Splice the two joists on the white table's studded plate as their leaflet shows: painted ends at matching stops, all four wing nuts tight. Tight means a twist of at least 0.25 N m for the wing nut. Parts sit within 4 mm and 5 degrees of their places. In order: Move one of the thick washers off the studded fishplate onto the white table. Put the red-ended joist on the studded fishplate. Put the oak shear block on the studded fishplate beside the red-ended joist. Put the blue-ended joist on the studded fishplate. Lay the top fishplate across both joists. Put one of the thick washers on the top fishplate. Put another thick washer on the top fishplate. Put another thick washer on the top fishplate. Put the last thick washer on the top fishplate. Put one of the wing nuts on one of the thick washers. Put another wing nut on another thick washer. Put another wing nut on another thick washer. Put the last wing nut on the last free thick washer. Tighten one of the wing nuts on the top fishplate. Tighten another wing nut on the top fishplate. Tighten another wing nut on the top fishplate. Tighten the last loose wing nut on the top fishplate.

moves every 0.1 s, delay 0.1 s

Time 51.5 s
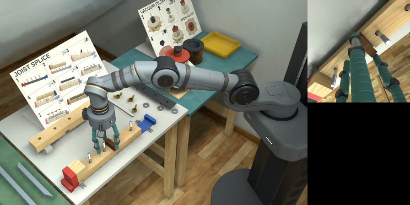C543 R448760465502600499568500574067e504672471

hold
R502503498
hold
hold
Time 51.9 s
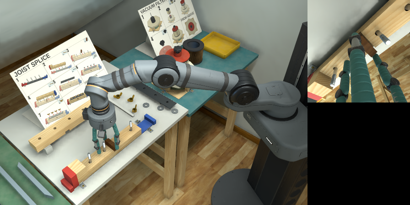C543 R449760465501600498568500574067e504671471

hold
hold
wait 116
R500502499500500499500
R499501500501500498500
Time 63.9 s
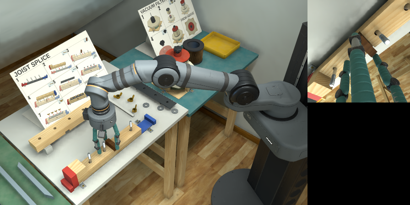C543 R449760465502600499568500574067e504672471

R498501500502500497500
R498501500503499497500
R498502500504499497500e493538498
R501502499504500497500e495546498
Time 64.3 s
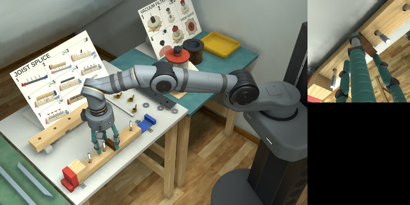C543 R448760465506600503567494574067e502683469

R503503500
R502503500
R501504499e499507498
R498504499e500508496
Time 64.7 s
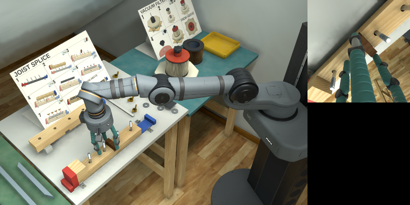C543 R449761465508600505567491574067e501691469

R497503499499500501500e501500495
R497502499e501493496
R497501498e501495497
Re501497498
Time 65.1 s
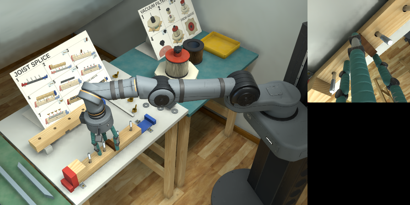C543 R449762465508600504567491574067e501690467

hold
hold
R497501498499501501500
hold
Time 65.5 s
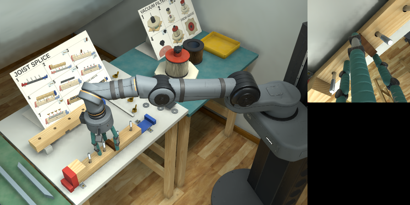C543 R449762465508600504567491574067e501689468

hold
R497500498500500501500
hold
hold
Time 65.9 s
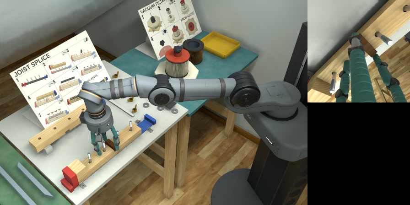C543 R449762465508600504567492574067e501689467

hold
hold
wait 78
R498500497500500501514
hold
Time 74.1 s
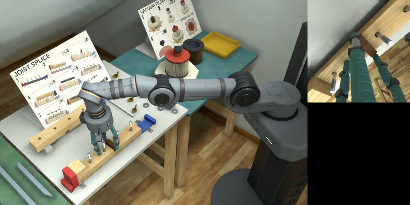C543 R448762465508600504567492574067e501689467

hold
hold
R500500501
hold
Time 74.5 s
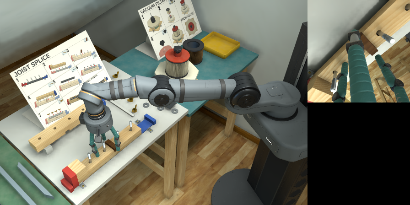C543 R448762465507600504567492574081e501689467

R499498499499500500500
R500492501497500502500e505472501
R501486503496500504500e509455500
R503480500496500504500
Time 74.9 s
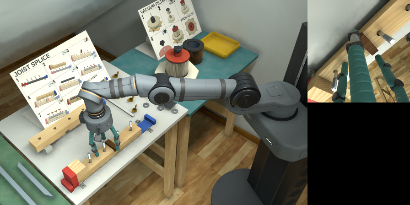C543 R448760465505600501567496574081e503679467

R502478500
R500478501499500501500
R500481500
R501488500
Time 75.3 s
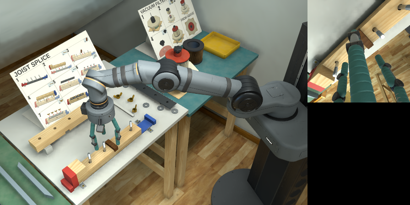C543 R448751465502600498567501574081e506671468

R500496500
hold
hold
hold
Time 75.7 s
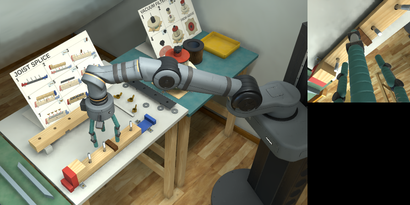C543 R448749465502600498567500574081e506671468

hold
R493501515500514503531
R487501531500527506500
R484501539500533507500
R483501539499535508500
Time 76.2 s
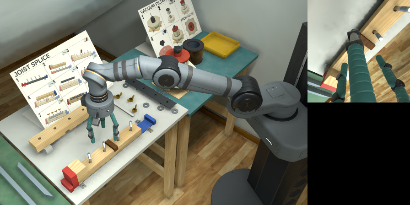C543 R445749474496600498584504554092e506671473

R482501539498534509500
R482500540497534509500
R483500540495534509500
R482501541494535509500e502516520
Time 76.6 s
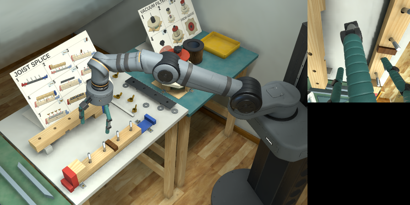C543 R437750491484599500599516503112e507674481

R482501540494534509500
R483501538493533509500
R484501536493530509500
R486501532493526508500
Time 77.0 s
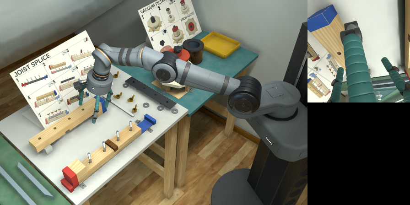C543 R429750508471596502584526452112e507681490

R491500518496515505500
hold
R499499498500500501500
R500500500
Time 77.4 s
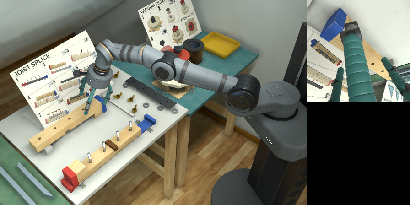C543 R426750515466594502572527436112e507683493

hold
hold
hold
R500500499
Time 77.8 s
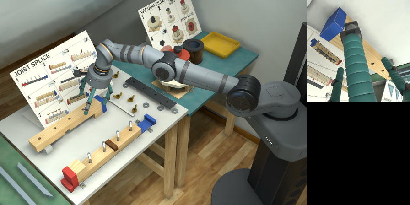C543 R426751515466594502571527436112e507683493

R500500499
hold
hold
R497512502
R494525503
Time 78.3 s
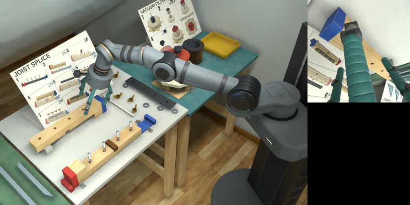C543 R426751515466594503572528436112e506684493

R492530503
R490526502
R493520501
R495513501
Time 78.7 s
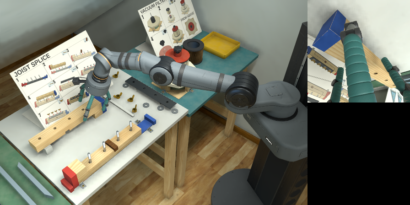C543 R423763516467594503572527436112e504692497

hold
R499501500
hold
hold
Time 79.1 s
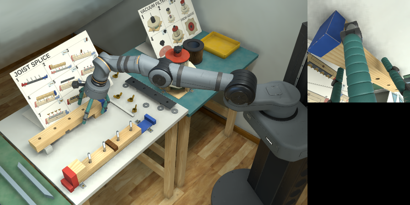C543 R422765516466594503572527436112e504693497

hold
hold
R500500499500500500460
R500500499500500500460
R500500500500500500460
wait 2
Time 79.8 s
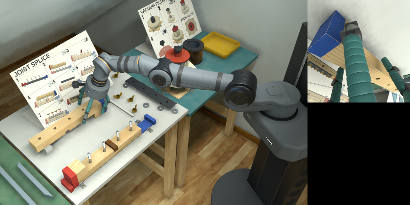C543 R422765516466594503572528436112e504693497

R500500500500500500460
R499500500500500500462
hold
hold
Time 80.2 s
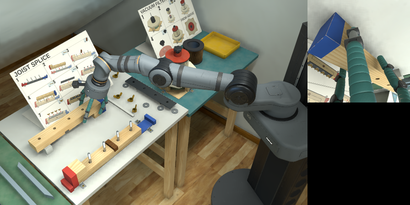C543 R422765516466594502571527435090e503693497

hold
hold
hold
R500499500
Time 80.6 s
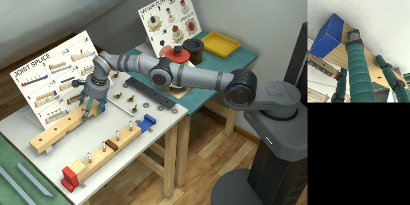C543 R422764516466594502571527435085e504693498

R502489500
R508482499499500499500
R517481496498500498500e509484491
R524482493497499498500e513485488
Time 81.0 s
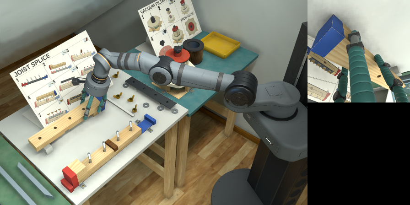C543 R425760515468595501572525435077e506687495

R530484491495500497500e515482491
R532486491494500496500
R533488491494500496500
R533488490495500496500
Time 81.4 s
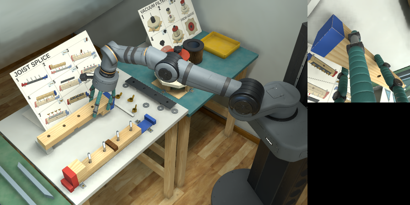C543 R438754512473596494574517435077e513680491

R534489490495501496500
R533488491494500496500
R533488491494500496500
R531489491494500496500
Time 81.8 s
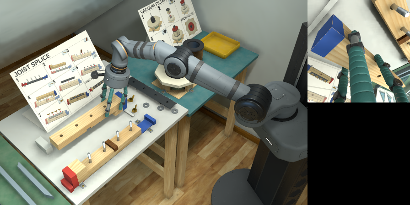C543 R452749508478597487575508434077e521672489

R529490491495500496500
R522492494496500497500
R510495497
hold
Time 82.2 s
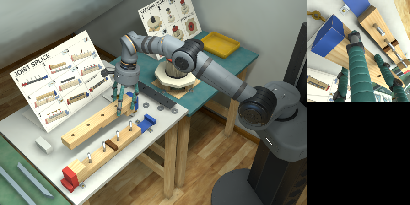C543 R463746504483597482575501434077e525667488

hold
hold
hold
R501498500
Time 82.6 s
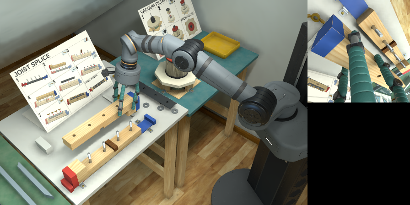C543 R463746504484597482575500433077e525668488

R501498500499500501500
hold
R500498501
R500498501499500501500
